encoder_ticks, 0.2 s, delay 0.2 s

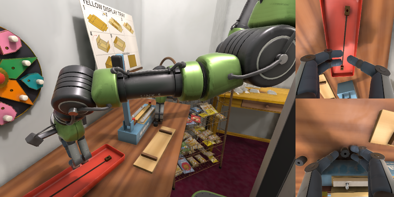R joints -32 11 67 -34 -93 -65, 463 -50 23, -1 5 -100, -16 99 5, 29, tips 0 -24 146, 12 22 146, -12 22 146. L joints 25 15 70 36 -57 121, 589 389 78, 7 -2 -100, 93 -35 7, 9, tips 0 14 129, 12 -13 131, -12 -13 131. Torso joints 826. Base. Camera 296 620 382, 31 -88 -35, -94 -34 2
1689,2174,2811,1661,985,1307,29,0,-24,146,12,22,146,-12,22,146,2332,2216,2846,2463,1403,3430,9,0,14,129,12,-13,131,-12,-13,131,826,0,0,2048

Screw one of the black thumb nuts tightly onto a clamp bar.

1689,2174,2811,1661,985,1307,18,0,-17,146,12,16,146,-12,16,147,2332,2216,2846,2463,1403,3430,9,0,14,129,12,-12,130,-12,-12,130,826,0,0,2048
